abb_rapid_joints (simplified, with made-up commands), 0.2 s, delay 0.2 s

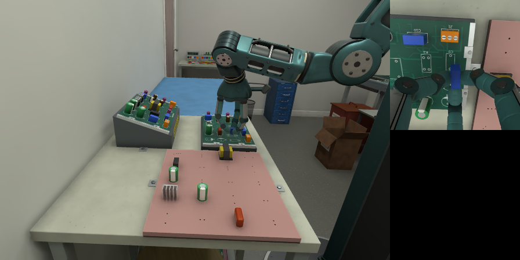R joints 38 18 83 -41 -109 -88, 332 -285 840, -3 2 -100, 79 61 -1, 9, tips 0 -13 152, 12 7 153, -10 6 152. Torso joints 735. Base. Camera 696 234 1100, -38 -83 -40, -91 41 3
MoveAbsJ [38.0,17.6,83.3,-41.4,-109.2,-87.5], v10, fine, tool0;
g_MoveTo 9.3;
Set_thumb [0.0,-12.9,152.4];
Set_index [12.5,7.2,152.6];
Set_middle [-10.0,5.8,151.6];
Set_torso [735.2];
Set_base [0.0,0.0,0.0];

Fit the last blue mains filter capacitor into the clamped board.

MoveAbsJ [39.3,17.6,79.2,-40.8,-106.7,-83.8], v100, fine, tool0;
g_MoveTo 0.0;
Set_thumb [0.0,-3.7,148.1];
Set_index [1.5,-1.8,145.6];
Set_middle [-1.7,0.9,147.1];
